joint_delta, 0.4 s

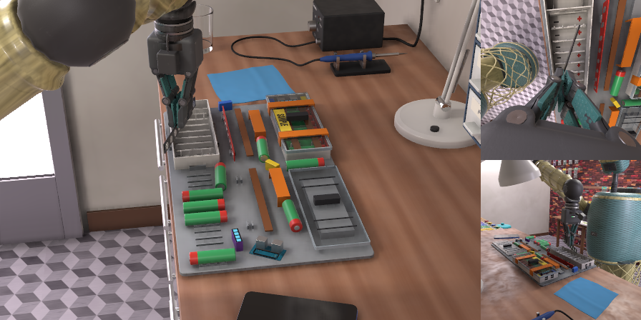R joints 126 8 72 103 -57 -72 11, 576 196 81, 0 0 -100, 96 -29 0, 3. Torso joints 493. Camera 619 -1033 713, 4 86 -51, 100 -6 -2

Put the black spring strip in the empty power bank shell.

R467483534496470482333497
